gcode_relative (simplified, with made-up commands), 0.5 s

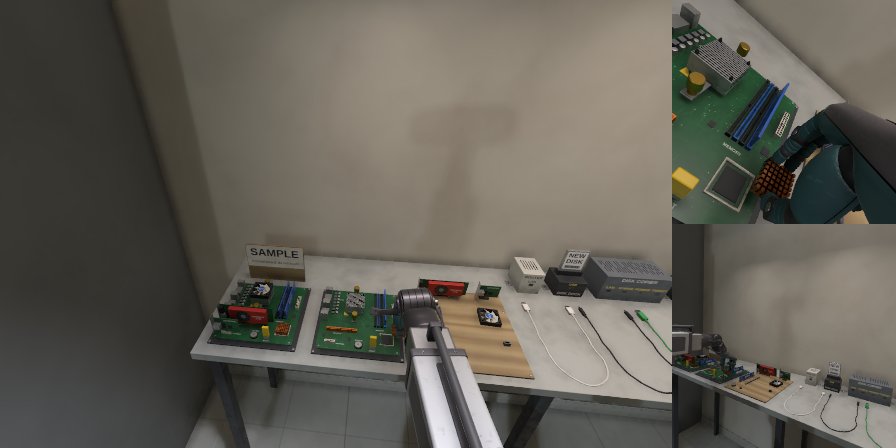R 677 5 58, -1 0 -100, 99 -13 -1, 29, tips 15 25 122, 23 69 123, 7 69 123, -8 29 64, -17 31 57. Base. Camera 44 173 782, 85 1 -52, 2 -100 0

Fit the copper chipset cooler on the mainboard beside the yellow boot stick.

G91 G1 X-5.2 Y28.1 Z-13.7 A-0.2 B-0.1 C1.4 S14.0
